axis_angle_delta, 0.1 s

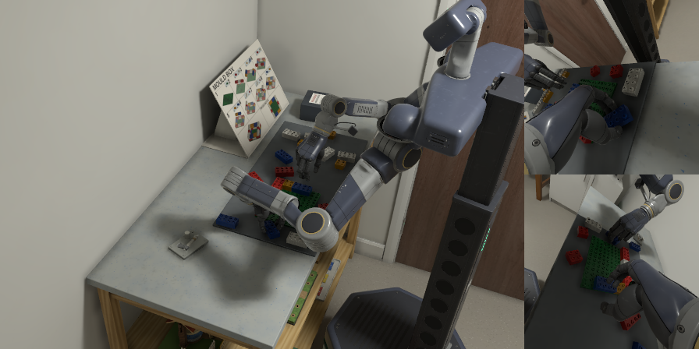R 402 61 75, 0 1 -100, 13 99 1, 38, tips 15 20 124, 24 73 125, 6 73 125, -10 40 66, -21 40 57. L 392 314 29, 0 0 -100, 50 87 0, 29, tips 15 -23 125, 24 -68 126, 6 -67 126, -10 -41 66, -21 -39 60. Base. Camera -300 1441 1269, 43 -66 -62, -83 -56 3

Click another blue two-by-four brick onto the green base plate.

right position: -0.3 -2.1 0.1; rotation: -0.01 0.01 -1.00 8.8; gripper: 3.9; thumb: 0.0 0.0 0.0; index: 0.0 0.1 0.0; middle: 0.0 0.1 0.0; ring: 0.0 0.0 0.0; little: 0.0 0.0 0.1
left position: 0.0 0.1 0.5; rotation: 0.73 -0.08 0.68 0.1; gripper: 1.2; thumb: 0.2 -2.3 -0.8; index: -0.1 1.1 -0.4; middle: -0.1 0.9 -0.5; ring: 0.0 0.0 -0.2; little: 0.0 0.0 -0.2
base: 0.0 0.0 0.0
